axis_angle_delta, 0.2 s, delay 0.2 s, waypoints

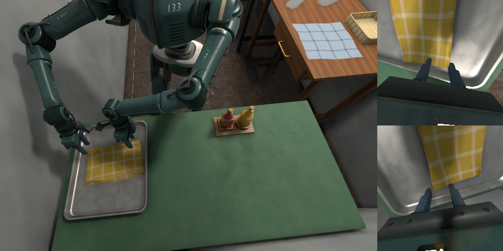R 572 -260 57, 26 10 -96, 85 45 28, 42. L 486 -70 57, 24 10 -97, -92 -29 -26, 42. Base. Camera 660 277 796, -40 -14 -91, -28 96 -2

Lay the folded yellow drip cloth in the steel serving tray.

right position: -1.0 -0.3 8.0; rotation: -0.88 0.36 0.30 0.1; gripper: 6.2
left position: 0.0 0.0 8.0; rotation: 0.77 -0.56 0.31 0.1; gripper: 6.2
base: 0.0 0.0 0.0
